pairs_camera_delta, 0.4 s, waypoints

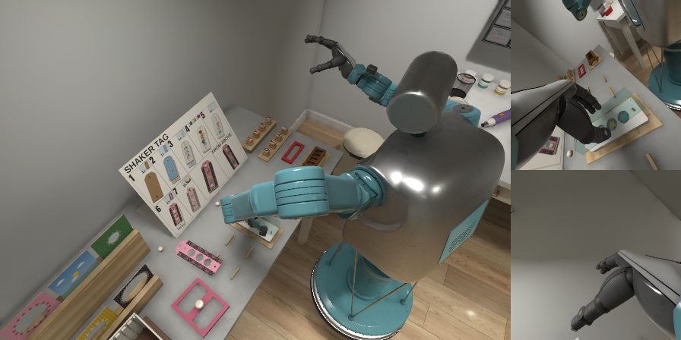R 173 -356 980, -100 2 -8, -5 -95 32, 96, tips 15 -12 123, 21 106 124, 4 106 125. L 4 151 1028, -2 61 79, -45 70 -55, 41, tips 14 -18 124, 21 -72 126, 4 -75 125. Base. Camera 975, 0 -62 -79

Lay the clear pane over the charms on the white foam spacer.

R: position x=+0 y=+0 z=+0 | L: position x=-5 y=+10 z=+22 rotation rx=-0.8 ry=+4.8 rz=+5.0 grip=-15 thumb thumb_x=+1 thumb_y=-12 thumb_z=-2 index index_x=+0 index_y=+7 index_z=-1 middle middle_x=+0 middle_y=+4 middle_z=-1 | base forward=+0 left=+0 turn_left=+0.0
